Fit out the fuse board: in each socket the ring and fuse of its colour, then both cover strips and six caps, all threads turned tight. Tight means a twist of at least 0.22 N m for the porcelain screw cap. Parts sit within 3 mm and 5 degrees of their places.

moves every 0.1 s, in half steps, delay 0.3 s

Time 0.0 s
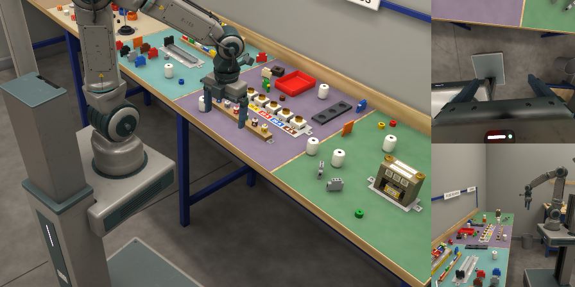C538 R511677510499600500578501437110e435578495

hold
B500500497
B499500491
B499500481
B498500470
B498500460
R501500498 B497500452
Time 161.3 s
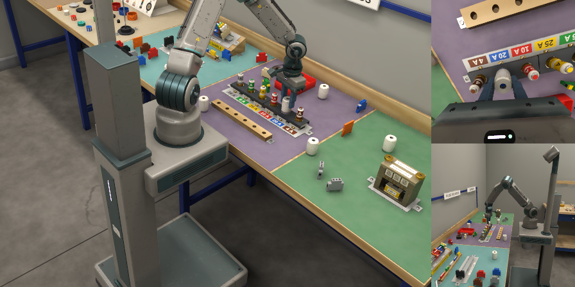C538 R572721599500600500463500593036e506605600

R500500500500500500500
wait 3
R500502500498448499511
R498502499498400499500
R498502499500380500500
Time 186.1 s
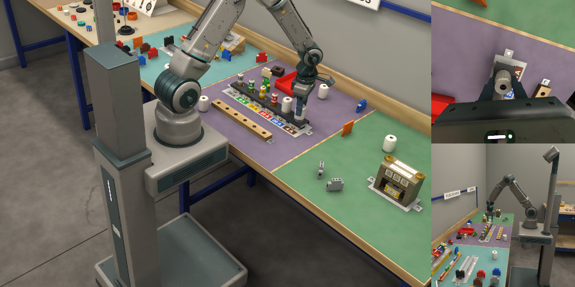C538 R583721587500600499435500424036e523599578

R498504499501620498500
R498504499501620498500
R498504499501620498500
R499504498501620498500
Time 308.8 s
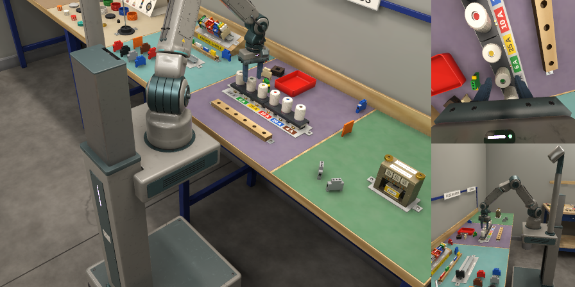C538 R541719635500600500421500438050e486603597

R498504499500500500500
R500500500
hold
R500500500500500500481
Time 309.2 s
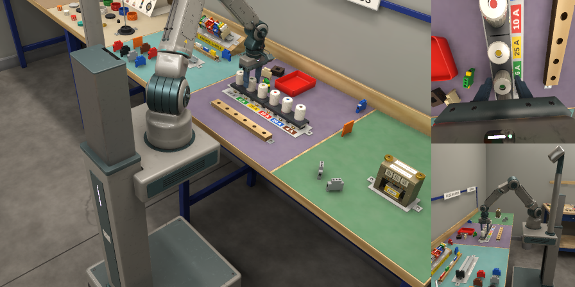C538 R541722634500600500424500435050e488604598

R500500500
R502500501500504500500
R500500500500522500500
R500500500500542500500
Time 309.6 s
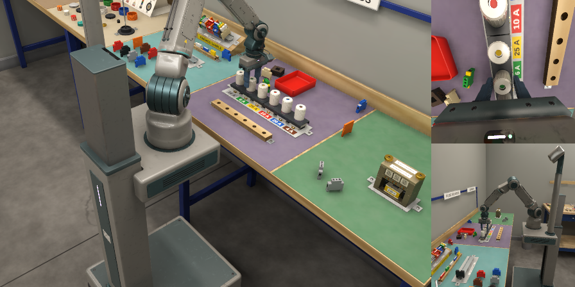C538 R541722635500600500424500435036e488604598

R500500500500548500492
R500500500502544501500
R500500500502536499500
R500500500501526498500
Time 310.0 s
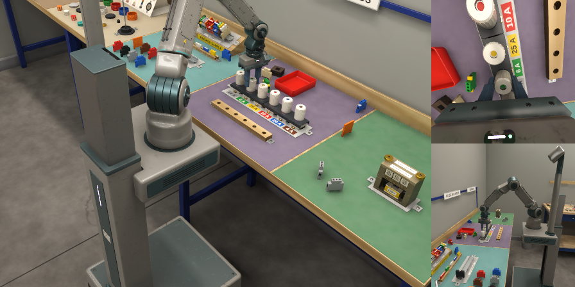C538 R541722635500600499409499458036e486605600

R501500498501516498500
hold
R500500500
hold
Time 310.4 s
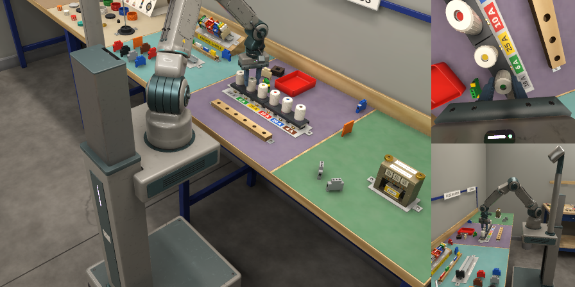C538 R541722635500600500404500471036e485606601

R500500500501504498511
hold
hold
R500500500500502500500
R500496500
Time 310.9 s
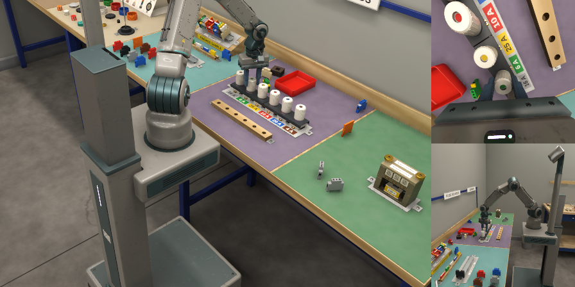C538 R541722635500600500404500472047e484606601

R500472500
R500444500500494500500
R497418495500460500500
R491404487500422500500
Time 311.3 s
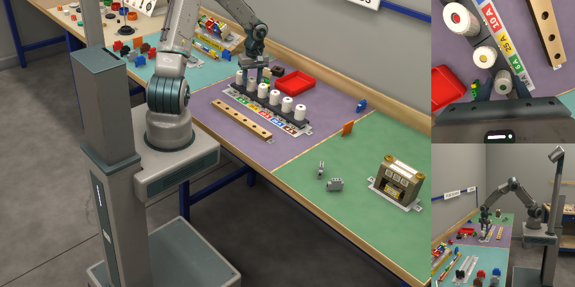C538 R541720635500600500404500473047e484605600

R476402466500402500500
R463412448498396499500
R455434437498396499500
R454456435498396499500
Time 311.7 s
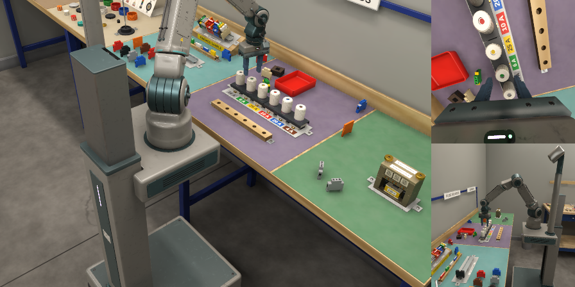C538 R540703633500600501421501439047e482593586

R460476445498396499500
R468488458498396499500
R479494471498396499500
R485496479498404501500
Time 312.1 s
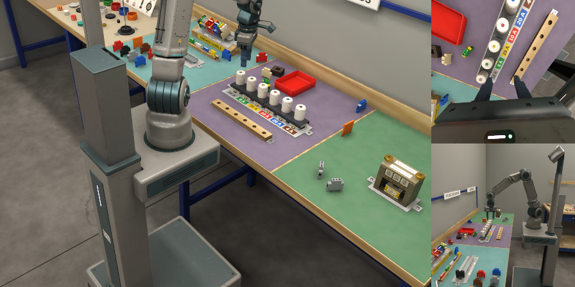C538 R529690618501600501496501400047e479583565

R493498490498440501500
R497500497500478500500
hold
hold
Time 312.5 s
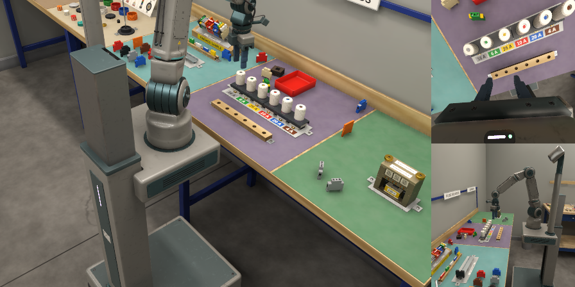C538 R526689614500600500557500418047e479581559

hold
hold
hold
hold
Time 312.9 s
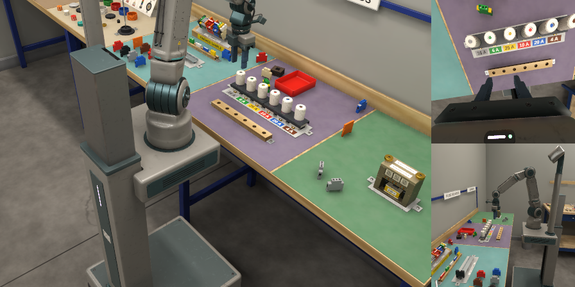C538 R526689614500600500558500419047e479581558

hold
hold
hold
hold
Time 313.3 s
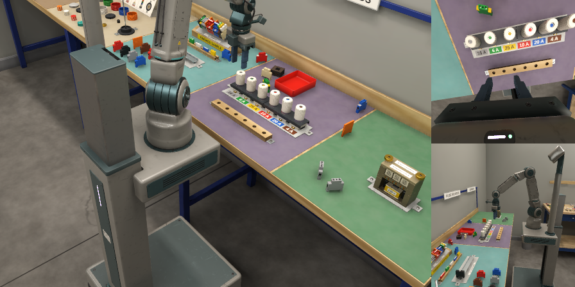C538 R526689614500600500558500419047e479581558

hold
hold
hold
hold
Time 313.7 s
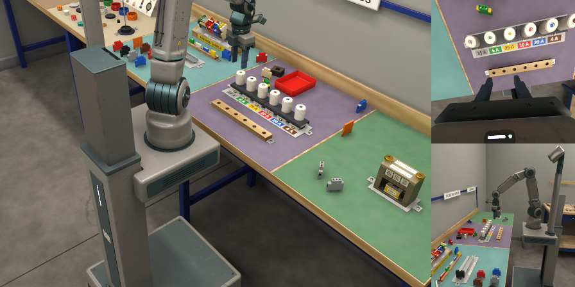C538 R526689614500600500558500419047e479581558

done
